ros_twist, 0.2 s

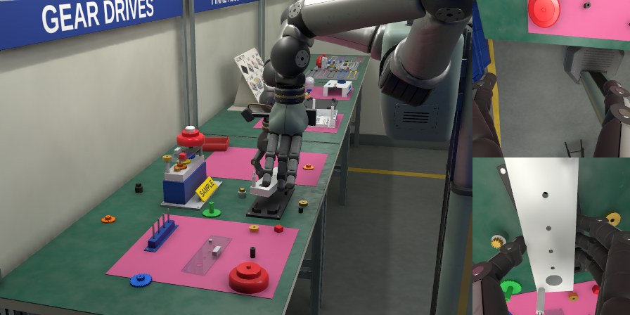R 429 -17 70, -1 0 -100, -98 20 1, 52, tips 0 -36 144, 23 33 147, 0 33 147, -23 33 147. L 301 433 261, 0 0 -100, 0 -100 0, 126, tips 0 76 145, 23 -103 129, 0 -74 147, -23 -103 129. Base. Camera 115 1469 642, 26 -91 -32, -96 -27 -1

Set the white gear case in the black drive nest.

right_twist: {linear: {x: -0.008, y: 0.074, z: -0.049}, angular: {x: 0.02, y: -0.03, z: 0.66}}
right_gripper: {position: 0.037}
right_thumb: {thumb_x: 0.000, thumb_y: 0.000, thumb_z: 0.000}
right_index: {index_x: 0.000, index_y: 0.000, index_z: 0.000}
right_middle: {middle_x: 0.000, middle_y: 0.000, middle_z: 0.000}
right_ring: {ring_x: 0.000, ring_y: 0.000, ring_z: 0.000}
left_twist: {linear: {x: 0.000, y: 0.000, z: 0.000}, angular: {x: 0.00, y: 0.00, z: 0.00}}
left_gripper: {position: 0.126}
left_thumb: {thumb_x: 0.000, thumb_y: 0.000, thumb_z: 0.000}
left_index: {index_x: 0.000, index_y: 0.000, index_z: 0.000}
left_middle: {middle_x: 0.000, middle_y: 0.000, middle_z: 0.000}
left_ring: {ring_x: 0.000, ring_y: 0.000, ring_z: 0.000}
cmd_vel: {linear: {x: 0.000, y: 0.000}, angular: {z: 0.00}}
